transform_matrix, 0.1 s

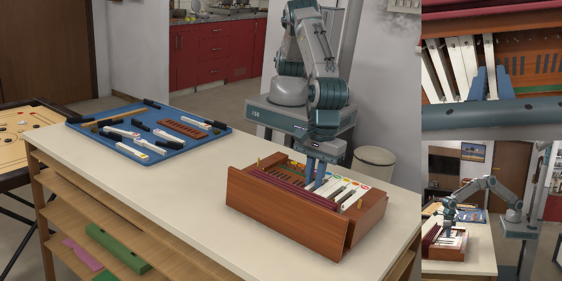R 578 400 89, 0 0 -100, -1 -100 0, 14. Base. Camera 1388 765 551, -69 -60 -39, -67 74 4
matrix: 1.000 -0.015 -0.001 0.578 -0.015 -1.000 -0.001 0.400 -0.001 0.001 -1.000 0.089; gripper: 0.014
base: 0.000 0.000 0.000

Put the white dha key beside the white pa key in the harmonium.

matrix: 1.000 -0.015 -0.001 0.578 -0.015 -1.000 -0.001 0.400 -0.001 0.001 -1.000 0.095
